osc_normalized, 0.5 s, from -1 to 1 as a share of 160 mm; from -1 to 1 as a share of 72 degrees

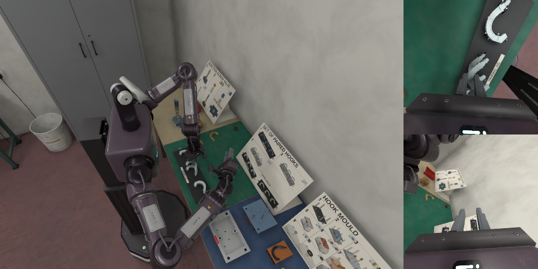R 491 -74 305, 34 94 -1, 45 -16 88, 26. L 331 51 80, -1 0 -100, -86 -51 1, 14. Base. Camera 248 -741 1207, 10 66 -74, 99 -16 0

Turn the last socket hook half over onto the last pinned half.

[0.001, 0.001, -0.003, 0.000, 0.000, 0.000, 0.53, 0.004, -0.014, -0.148, 0.001, 0.002, -0.012, 0.99, 0.000, 0.000, 0.000]
